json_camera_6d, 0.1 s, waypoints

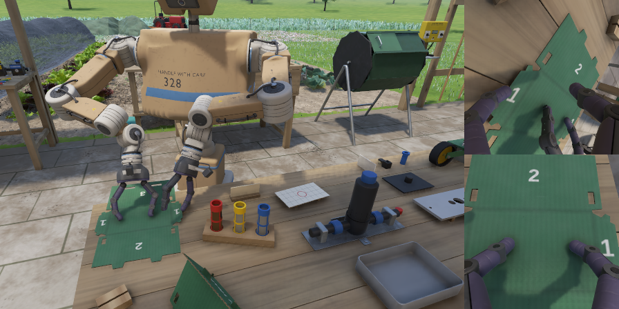R -285 176 817, 11 99 -13, -98 8 -20, 70, tips 0 -43 145, 0 44 145. L -168 151 805, -30 95 -8, -41 -20 -89, 74, tips 0 44 145, 0 -47 145. Base. Camera 553, 1 -89 -46
{"right": {"position": [-0.285, 0.176, 0.817], "rotation": [0.182, -0.145, -0.972, -0.977, 0.083, -0.196], "gripper": 0.070, "thumb": [0.000, -0.043, 0.145], "index": [0.000, 0.044, 0.145]}, "left": {"position": [-0.168, 0.151, 0.805], "rotation": [0.859, 0.237, -0.454, -0.414, -0.203, -0.888], "gripper": 0.074, "thumb": [0.000, 0.044, 0.145], "index": [0.000, -0.047, 0.145]}, "base": [0.000, 0.000, 0.000]}

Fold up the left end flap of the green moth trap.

{"right": {"position": [-0.285, 0.183, 0.822], "rotation": [0.183, -0.135, -0.974, -0.977, 0.089, -0.196], "gripper": 0.073, "thumb": [0.000, -0.047, 0.145], "index": [0.000, 0.044, 0.147]}, "left": {"position": [-0.180, 0.141, 0.798], "rotation": [0.857, 0.248, -0.451, -0.412, -0.195, -0.890], "gripper": 0.061, "thumb": [0.000, 0.044, 0.145], "index": [0.000, -0.042, 0.145]}, "base": [0.001, 0.000, 0.000]}
